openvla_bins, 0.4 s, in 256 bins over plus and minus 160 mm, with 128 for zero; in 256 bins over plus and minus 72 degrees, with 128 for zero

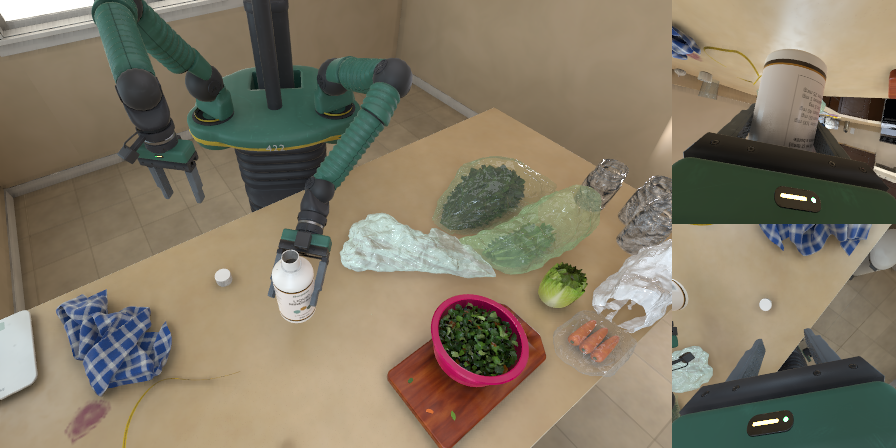R -356 -70 859, -1 66 75, -98 -13 11, 68. L -94 158 805, -21 93 -32, 97 17 -15, 84. Base. Camera 875, 0 -66 -75

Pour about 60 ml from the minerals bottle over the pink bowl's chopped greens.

128 128 128 128 128 128 158 128 159 164 128 128 128 170 128 128 128
